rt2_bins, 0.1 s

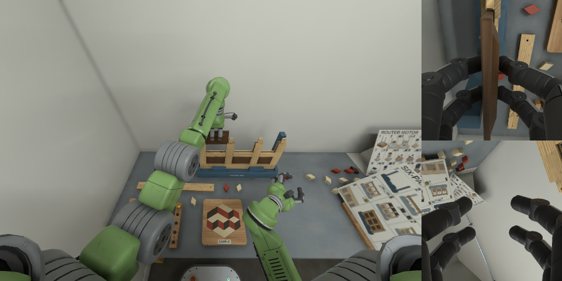R 398 -320 293, 59 -72 -35, 80 49 34, 39, tips 18 -27 146, 18 28 146, -18 27 146, -18 -27 146. L 641 -27 329, 3 0 -100, -100 1 -3, 7, tips 19 11 146, 18 -12 146, -18 -12 146, -18 11 146. Base. Head 0 45. Camera 115 -1 830, 71 0 -71, 0 -100 0

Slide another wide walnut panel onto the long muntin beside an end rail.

0 128 128 128 128 128 128 176 128 128 128 128 128 128 128 128 128 128 128 128 128 127 118 128 128 128 255 128 128 128 128 128 128 128 128 128 128 128 128 128 128 128 128 128
